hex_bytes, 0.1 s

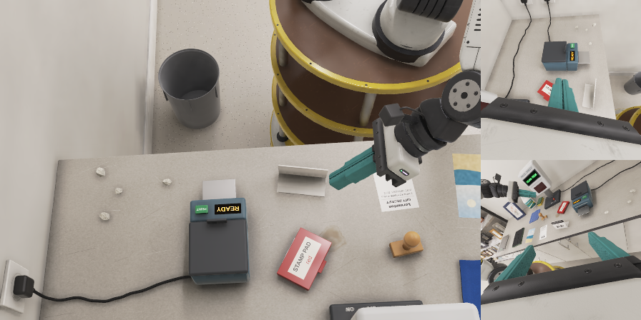R -181 786 791, 44 55 -71, -88 42 -22, 110. L 113 865 369, -68 72 -13, 8 25 96, 0. Camera 1116, -6 90 43, 100 6 0

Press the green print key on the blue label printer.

8008007FF8008008000008A28128F87F17A278FFDC
